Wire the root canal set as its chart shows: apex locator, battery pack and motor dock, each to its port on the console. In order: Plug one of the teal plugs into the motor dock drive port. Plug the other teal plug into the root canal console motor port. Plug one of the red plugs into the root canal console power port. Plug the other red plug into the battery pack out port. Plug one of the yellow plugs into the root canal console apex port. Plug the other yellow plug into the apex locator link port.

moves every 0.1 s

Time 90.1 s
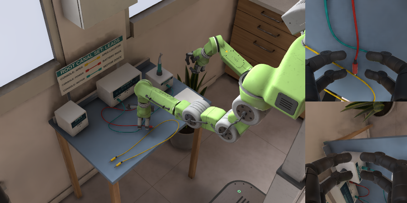C546 R552817623461585536545551427012t518486631i518514631m482514631r482486630e632782550 L489851547500600500509500600028t518522631i518477631m482477631r482523631e545772496

L505520499t500497500i500505500m500505500r500495500
L502515499i500504500m500504500r500496500
L501511499t500498500
Lt500501499i500502499m500502499r500497499
Lt500498499i500507497m500507497r500492497
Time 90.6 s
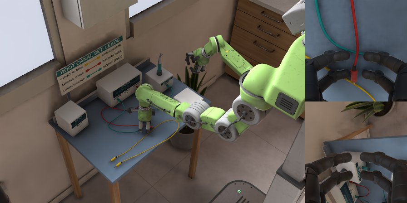C546 R552817623461585536545551427012t518486631i518514631m482514631r482486630e632782550 L490856547500600500509500600021t518519629i518482630m482482630r482517630e545774497

L501503498t500502501i500501500m500501500r500499500
Lt500497500i500505498m500505498r500495498
Lt500491498i500512494m500512494r500488494
Lt500486494i500521487m500521487r500480487
Lt500485493i500520487m500522486r500479486
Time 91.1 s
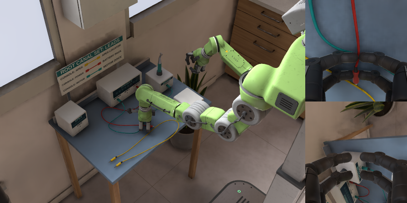C546 R552817623461585536545551427012t518486631i518514631m482514631r482486630e632782550 L490857547500600500509500600000t518511626i518495624m482489627r482511627e545775497

Lt500488495i500515492m500522487r500478486
hold
Lt500487494i500516491m500522487r500477486
Lt500487492i500518489m500523486r500475485
Lt500486492m500524485
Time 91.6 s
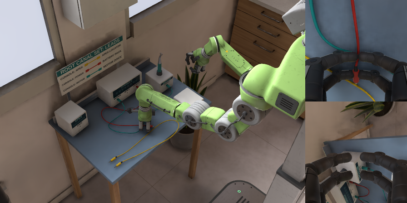C546 R552817623461585536545551427012t518486631i518514631m482514631r482486630e632782550 L490856547500600500509500600000t518510628i518495627m482490629r482510629e545775497

Lr500475483
Li500519487m500525484r500474483
L501502498t500485490m500525483
L501498498r500474482
L501492498i500520486
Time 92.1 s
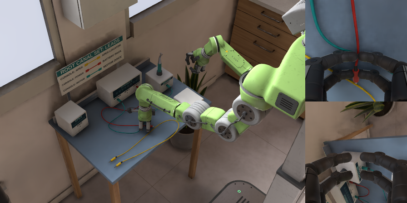C546 R552817623461585536545551427012t518486631i518514631m482514631r482486630e632782550 L490856547500600500509500600000t518509629i518495628m482490629r482510630e545774496

L501484498m500526482r500473481
L501477499t500485489
L501472499
L502472499i500521485
L501480499m500527482
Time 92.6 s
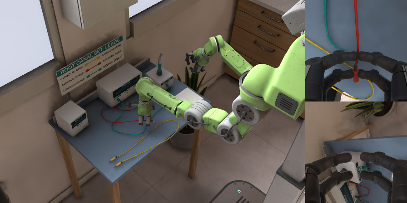C546 R552816623461585536545551427012t518486631i518514631m482514631r482486630e632782550 L490844547500600501508499600000t518509630i518495628m482490630r482510630e547772495

hold
L500499500t500484489
Lm500527481
Lt500484488r500472480
hold
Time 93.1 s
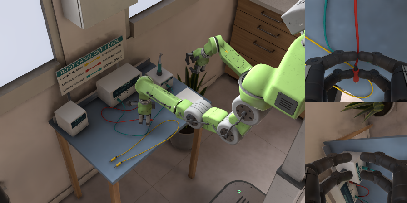C546 R551817623461585536545551427012t518486631i518514631m482514631r482486630e632782550 L490843547500600500509500600000t518509631i518495629m482490630r482510631e547772495

R501500497499499499500 L502496499501498500500
R500507486493497496500 L503483499504490502500
R498516474486494492500 L507469500508480504500t501484488
R496524463479490489500 L517465501512472505500
R496527457475488488500 L529468504515467504500
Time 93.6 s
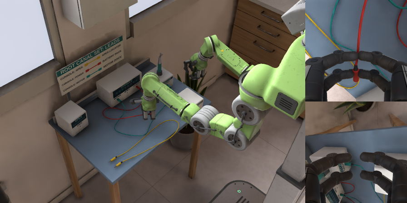C546 R550825611469594512558529424012t518486631i518514631m482514631r482486630e628780553 L494832548492599512479486597000t519509631i518495629m482490630r482510631e553775489

R497526458475488489500 L541475506517465502500i500522484
R497523464479490491500 L548481508518465501500
R498517476485493494500 L553488509519466498500
R500512487492496497500 L556492510519466496500i500521483
R501510495497499499500 L559496510516466493500
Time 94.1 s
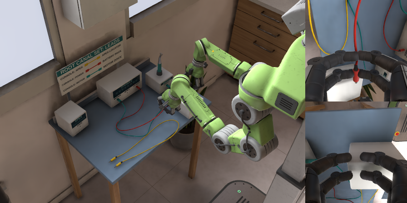C546 R549834597481597482570500428012t518486631i518514631m482514631r482486630e621775558 L519824553478591534428461558000t519507630i518498628m482490630r482510631e575785473

R501510497 L560498509513465489500t499485488m500528480r500471479
R500510499 L559500508509465486500
R500509500 L556503507505465484500i500520484
R501509500 L553506507499466482500
Rr500499502 L549509506495466481500
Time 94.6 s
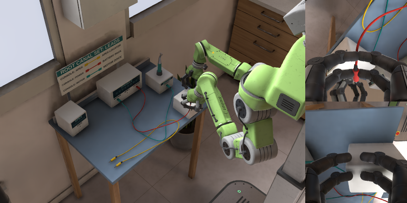C546 R549837596480596482569501428012t518486631i518514631m482515629r482486629e620776559 L548825557481594529402480500000t518507630i518497628m482490631r482510631e583788468

R501508500500500499500 L544513506493467482500e499495521
Rm500499503 L539518505491467483500e499496522
Rr500499503 L531522504491470486500e499499522
L523524502492475489500e499501518
Rm500498503r500498503 L515526502493479491500
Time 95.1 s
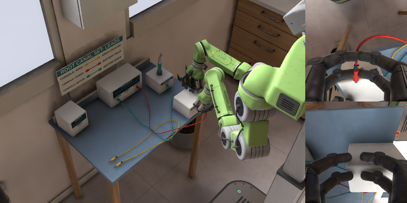C546 R549836597480596482570501428012t518486631i518514631m482515629r482487629e620776559 L565835558494599509413499451000t518507630i518497628m482490631r482510631e582787478

Rm500498504r500498504 L509529501493481493500
L504529501494484495500
Rr500497504 L501526501496487496500
L499516501498492498500
Rm500498503 L500506500499497499500
